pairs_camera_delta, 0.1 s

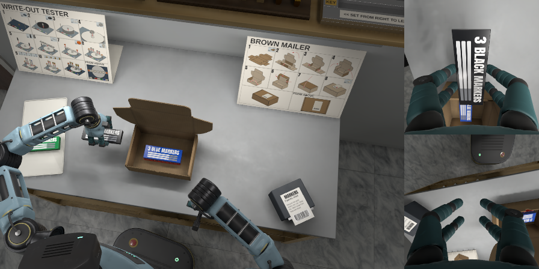R 12 227 1139, 2 31 95, -94 -31 13, 28, tips 19 -22 131, 19 22 131, -19 22 131, -19 -22 131. L -365 -1 1305, 1 33 94, 13 -93 33, 46, tips 18 30 131, 19 -32 131, -19 -32 131, -19 31 131. Base. Camera 2165, -2 -33 -94

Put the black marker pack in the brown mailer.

R: position x=+0 y=+0 z=+0 rotation rx=+0.0 ry=-0.1 rz=+0.0 grip=-1 thumb thumb_x=+0 thumb_y=+0 thumb_z=+0 index index_x=+0 index_y=-1 index_z=+0 middle middle_x=+0 middle_y=+0 middle_z=+0 | L: position x=+86 y=+24 z=-12 rotation rx=-0.4 ry=+0.8 rz=+0.8 grip=-15 thumb thumb_x=+0 thumb_y=-9 thumb_z=-2 index index_x=+0 index_y=+15 index_z=-3 middle middle_x=+0 middle_y=+15 middle_z=-3 ring ring_x=+0 ring_y=-14 ring_z=-3 | base forward=+0 left=+0 turn_left=+0.0
